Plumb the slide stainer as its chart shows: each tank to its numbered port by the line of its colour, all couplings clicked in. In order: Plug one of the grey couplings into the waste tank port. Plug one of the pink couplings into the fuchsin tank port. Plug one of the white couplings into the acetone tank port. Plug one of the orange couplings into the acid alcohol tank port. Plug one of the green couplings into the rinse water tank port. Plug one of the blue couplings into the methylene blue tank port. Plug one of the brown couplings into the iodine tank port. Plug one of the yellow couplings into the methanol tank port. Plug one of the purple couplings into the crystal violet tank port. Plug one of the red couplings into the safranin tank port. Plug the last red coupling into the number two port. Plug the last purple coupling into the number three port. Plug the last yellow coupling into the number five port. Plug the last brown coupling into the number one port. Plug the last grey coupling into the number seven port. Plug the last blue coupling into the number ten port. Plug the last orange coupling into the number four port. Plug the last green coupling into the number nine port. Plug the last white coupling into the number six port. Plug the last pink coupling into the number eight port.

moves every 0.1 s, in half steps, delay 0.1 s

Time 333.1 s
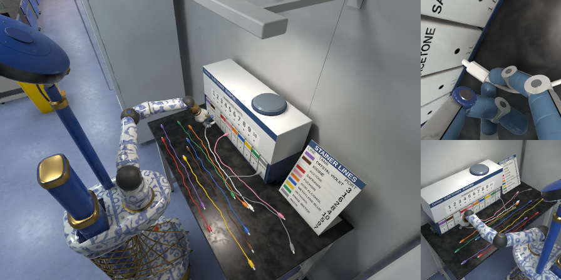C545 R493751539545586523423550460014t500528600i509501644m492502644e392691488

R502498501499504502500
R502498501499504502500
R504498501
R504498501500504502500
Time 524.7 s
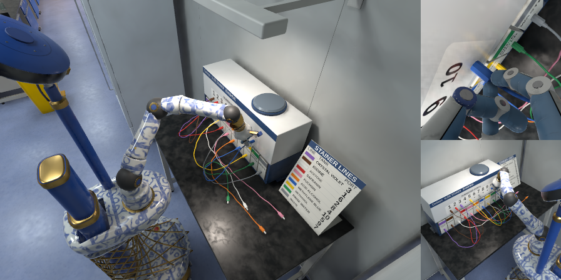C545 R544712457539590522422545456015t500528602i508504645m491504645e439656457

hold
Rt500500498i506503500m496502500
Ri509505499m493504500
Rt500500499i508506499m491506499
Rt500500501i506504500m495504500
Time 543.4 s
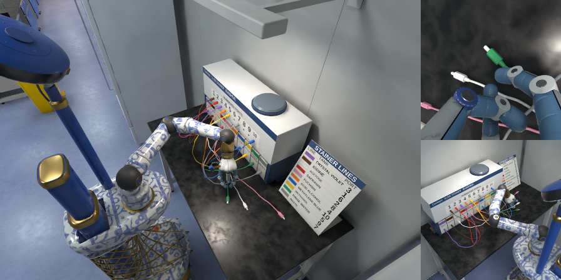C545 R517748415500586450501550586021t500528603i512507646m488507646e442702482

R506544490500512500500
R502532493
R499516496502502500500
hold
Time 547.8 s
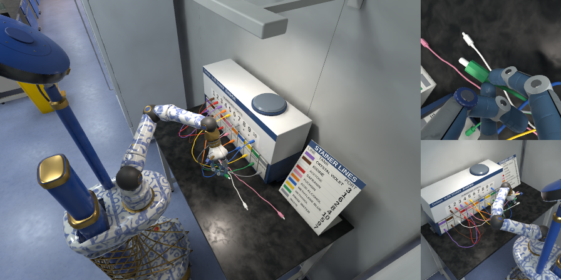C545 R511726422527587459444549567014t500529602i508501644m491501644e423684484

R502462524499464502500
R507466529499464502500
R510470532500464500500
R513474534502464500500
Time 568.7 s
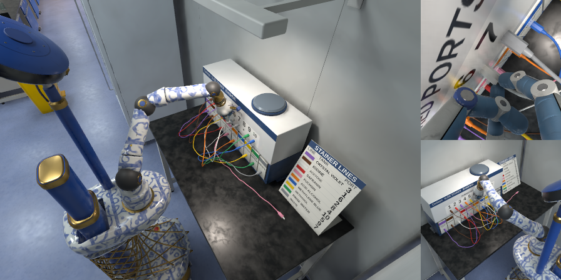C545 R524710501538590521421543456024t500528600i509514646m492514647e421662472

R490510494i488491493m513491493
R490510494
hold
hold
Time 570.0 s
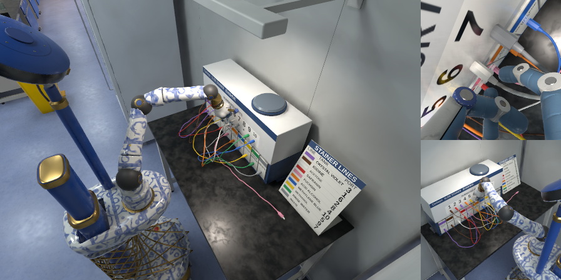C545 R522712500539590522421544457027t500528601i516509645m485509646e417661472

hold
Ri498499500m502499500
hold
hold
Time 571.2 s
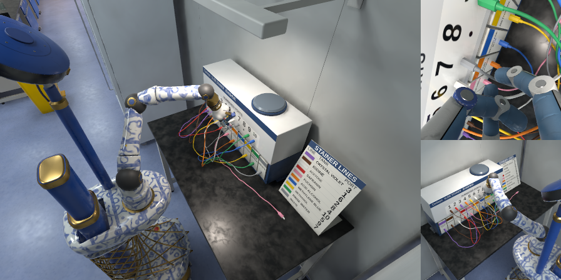C545 R521702478544589512414546476021t500528603i512507647m488507646e412657469

R528512398496530499500
R529516402496530499500
R529522404498532499500
R532526405497532497500t500500501
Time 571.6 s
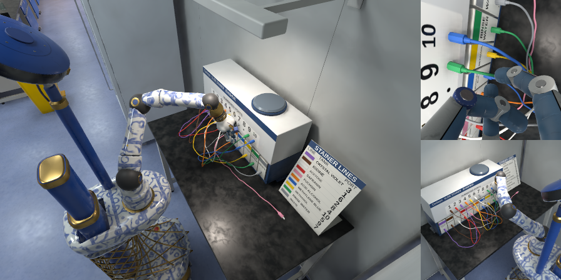C545 R527705456546589501411546495021t500528602i512507647m488507646e417657468

R535530409495534497500
R537536410496534499500
R540542415496536499500e564540508
R543546419496536499500e570548507
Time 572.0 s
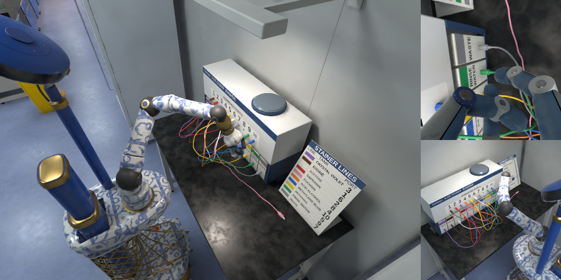C545 R535713435545588487413547517021t500528603i512507647m488507646e428661469

R547548424498536499500t500500499
R551550425500536498500t500500498
R558548428500536498500t500500499
R563548432499536496500
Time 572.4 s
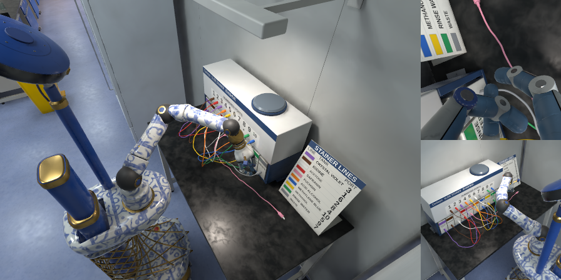C545 R546723418540588474421547540021t500528601i512507647m488507646e444672468

R567548438501534496500t500500501
R570548441501532496500
R570552443500532494500
R569556447502530493500
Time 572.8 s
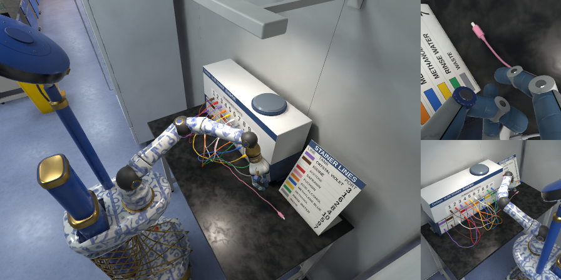C545 R561735403533587464436548559021t500528602i512507647m488507646e463684460

R561558456503526495500
R550560461501522496500
R536558472501516496500t500500499
R524552481501512496500
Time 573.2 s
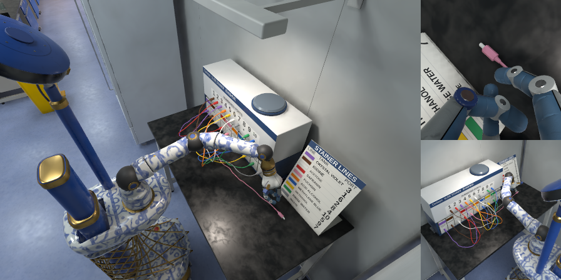C545 R573748393527587459450549571021t500528602i512507647m488507646e477697446

R515542488
R509532494500504498500
R503516497t500500501
R502504500
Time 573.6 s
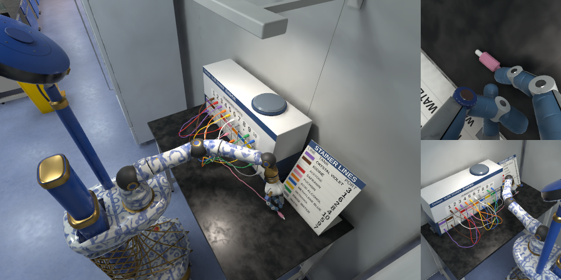C545 R575757390526587457455550574021t500528601i512507647m488507646e481704441

hold
hold
hold
hold
R495504495t500500499
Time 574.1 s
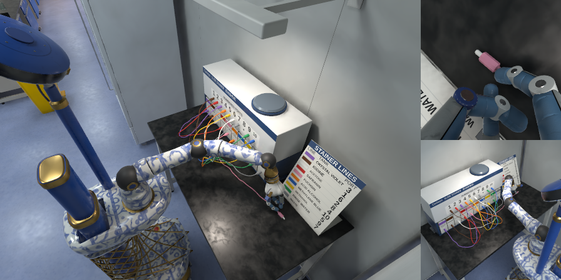C545 R576757390526587457455550574021t500528602i512507647m488507646e481704441

R491510490
R494514491
R496518493
R499516494t500500501
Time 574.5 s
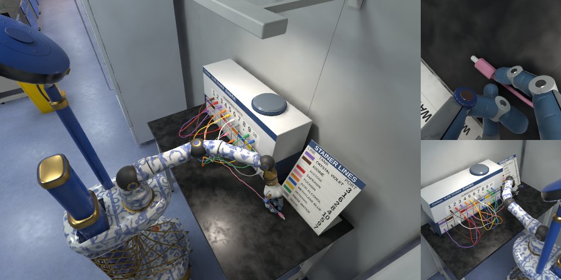C545 R574759389526587457455550574021t500528601i512507647m488507646e481704442

R500512498
hold
hold
R500504498i500502501
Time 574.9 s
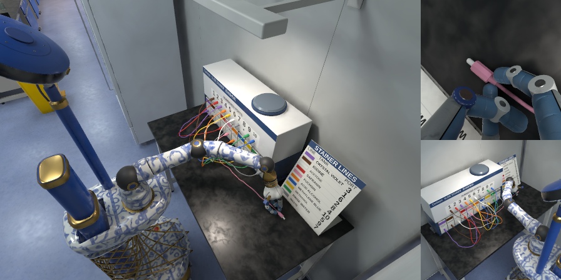C545 R574761388526587457455550574020t500528602i512506646m489506646e481705442

Ri500503501m499503501
Rt500500499i500505502m499504502
Rt500500498i493499499m507498499
Rt500500499i482491488m518491488
Ri484492489
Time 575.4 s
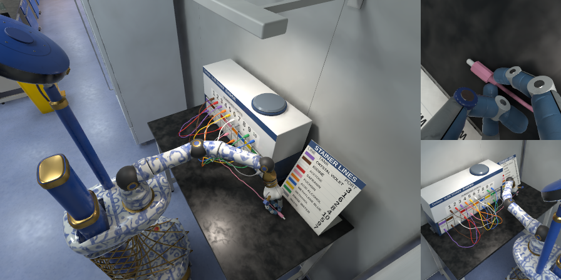C545 R574761388526587457455550574018t500528601i510506647m489506647e481705442

Rt500500501i486495491m515495490
R500498500i487500493m514500493
Rt500500501
hold
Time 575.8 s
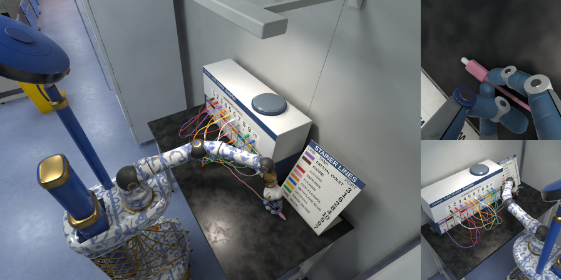C545 R574761388526587457455550574014t500528601i508500644m491500644e481706442

hold
hold
hold
R490490501500494500500
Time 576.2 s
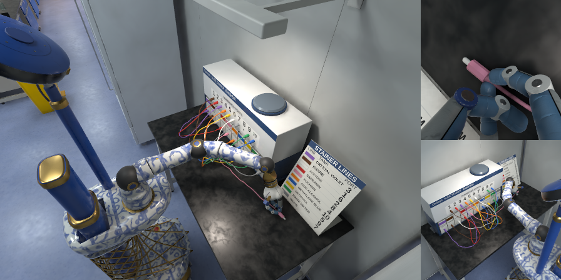C545 R574761388526587457455550574014t500528602i509501644m492501644e481706442

R480478503499488502500
R471464518497482505500
R469456531495478505500
R464446546493474506500
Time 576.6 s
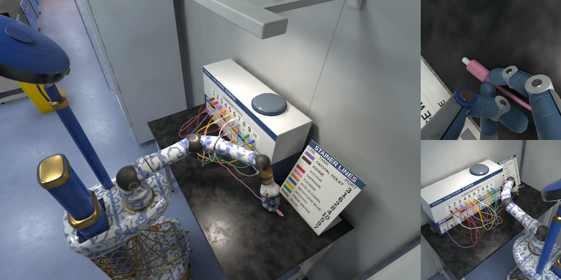C545 R569754392530586460444550566014t500528602i509501644m492501644e475699450

R461440557494470508500
R459438564494468508500e449458552
R457438567492466508500
R455438565493466506500
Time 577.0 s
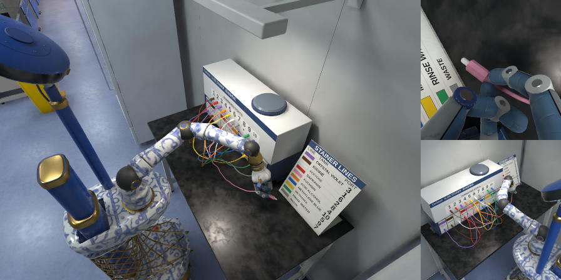C545 R561743404535586463429550550014t500528602i509501644m492501644e467691459

R452440564495468505500
R450440562497468503500
R448440563499466502500
R445438559500466502500
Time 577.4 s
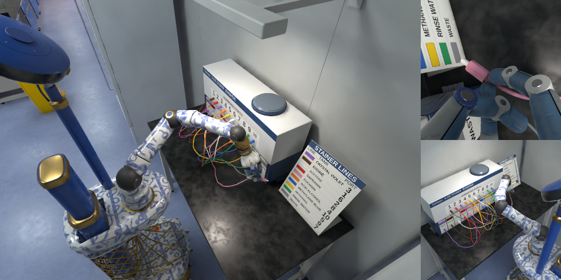C545 R550730418542586470418550528014t500528602i509501644m492501644e451680468

R445440559502466501500
R445442561502466501500
R443446562502466501500
R444448564504466501500
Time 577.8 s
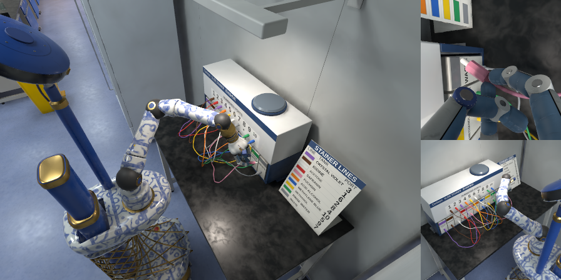C545 R538717432548586483413550506014t500528602i509501644m492501644e433666470

R447452567504466501500
R450458572505466503500
R454466580507466502500
R462478586509466502500
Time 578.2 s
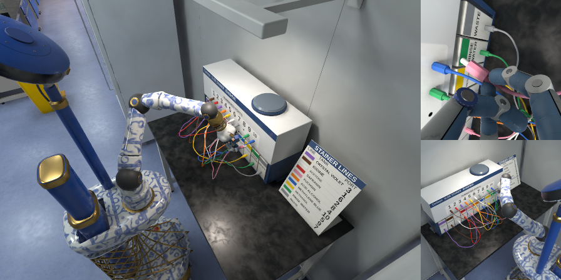C545 R527707447550586499414549485014t500528602i509501644m492501644e417656467

R469490588509468504500e470484487
R486504584509470504500e492492492
R502516574507474502500
R519524557505480503500
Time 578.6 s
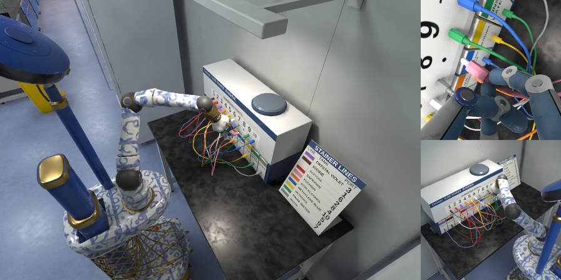C545 R521706467547587515419549468014t500528602i509501644m492501644e410652464

R527526541504486501500
R527522526502490500500
R520516515502494500500
R512510507
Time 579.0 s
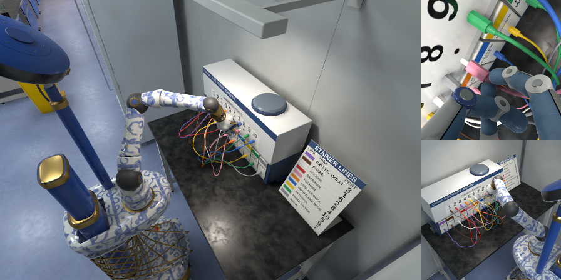C545 R526711475544587521422549461014t500528602i509501644m492501644e416654465

hold
hold
hold
hold
R502500500499500502500
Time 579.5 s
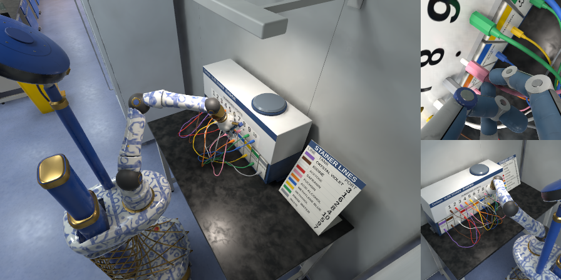C545 R527712476544587522422549461014t500528602i509501644m492501644e418654465

R504500499497500505500
R504500501
R504498501499500502500
R504498501499500504500
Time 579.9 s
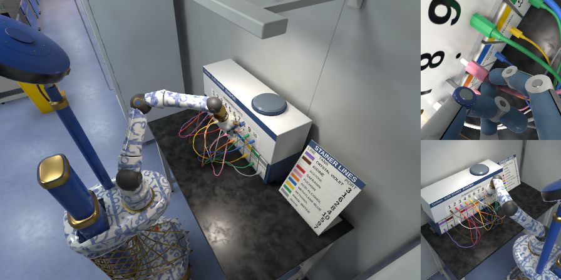C545 R528712476542589521421546460014t500528602i509501644m492501644e420655465

R507500502
R507500504499500502500
R507498504
R509498502
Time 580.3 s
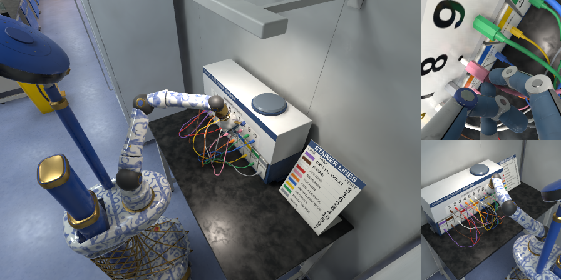C545 R529712477540590520420544460014t500528602i509501644m492501644e422656466

R509498502
R507496504
R510494508
R512496507
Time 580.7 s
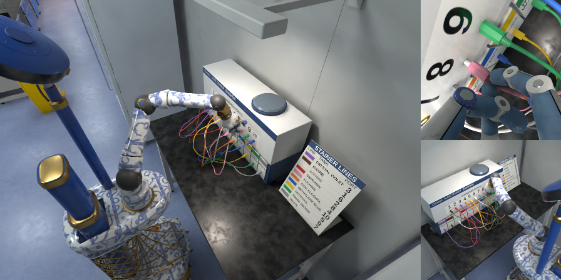C545 R531712477540590520420544460015t500528602i509503644m492503644e424657466

hold
R507500504
hold
hold
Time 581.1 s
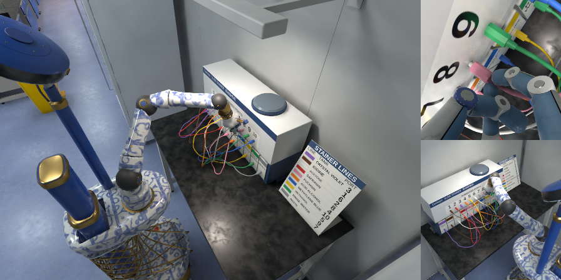C545 R532711478539590520420544460016t500528602i509505645m492505644e425657466

R507500504
R512500507
R515498509
R519496510
